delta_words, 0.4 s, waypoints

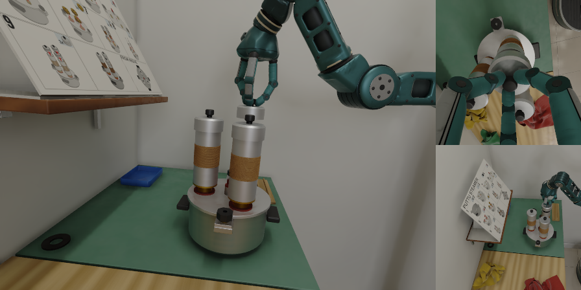R 81 8 547, -3 100 3, 64 4 -76, 14, tips 0 -13 152, 15 8 152, -14 8 152. Base. Camera 341, 2 22 97, 100 -7 0

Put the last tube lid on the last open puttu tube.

R down 24 close 14t500509495i487493493m514493492 B500500500
